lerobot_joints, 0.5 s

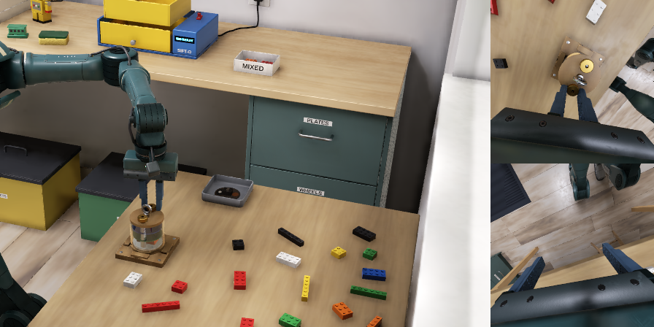R joints 97 64 -83 129 -79 98 -115, 341 -239 166, 0 0 -100, 0 100 0, 110. L joints 93 36 -93 85 -88 89 -20, 526 187 105, 1 1 -100, -93 -37 -1, 21. Torso joints 280. Base. Camera 1274 -1007 946, -36 81 -46, 90 43 5
{"right_j1.pos": 97.0, "right_j2.pos": 64.4, "right_j3.pos": -82.9, "right_j4.pos": 128.9, "right_j5.pos": -79.2, "right_j6.pos": 98.4, "right_j7.pos": -114.6, "right_grip.pos": 100, "left_j1.pos": 93.2, "left_j2.pos": 36.4, "left_j3.pos": -93.3, "left_j4.pos": 85.0, "left_j5.pos": -87.9, "left_j6.pos": 88.9, "left_j7.pos": -19.6, "left_grip.pos": 19, "t1.pos": 279.8, "forward.pos": 0.0, "left.pos": 0.0, "turn_left.pos": 0.0}

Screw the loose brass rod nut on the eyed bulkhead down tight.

{"right_j1.pos": 97.0, "right_j2.pos": 64.5, "right_j3.pos": -83.0, "right_j4.pos": 128.9, "right_j5.pos": -79.2, "right_j6.pos": 98.4, "right_j7.pos": -114.5, "right_grip.pos": 100, "left_j1.pos": 92.3, "left_j2.pos": 35.8, "left_j3.pos": -92.2, "left_j4.pos": 84.0, "left_j5.pos": -88.4, "left_j6.pos": 89.7, "left_j7.pos": -69.2, "left_grip.pos": 0, "t1.pos": 279.9, "forward.pos": -0.1, "left.pos": 0.1, "turn_left.pos": 0.0}
